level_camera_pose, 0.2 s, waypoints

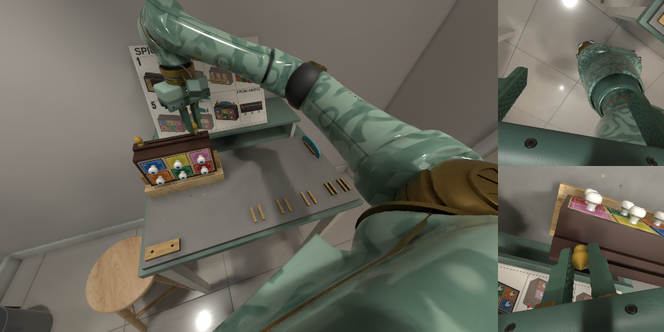R -151 269 385, -1 100 0, -68 0 -74, 16. L -347 218 -75, 0 100 0, 79 0 61, 110. Base. Head -37 49. Camera 1303, 0 75 66, 100 0 0
R462567346499600500432500426016 L413554231500600500579500561110 B500500500 E500500

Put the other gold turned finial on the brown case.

R464568351499600501432500426000 E501500
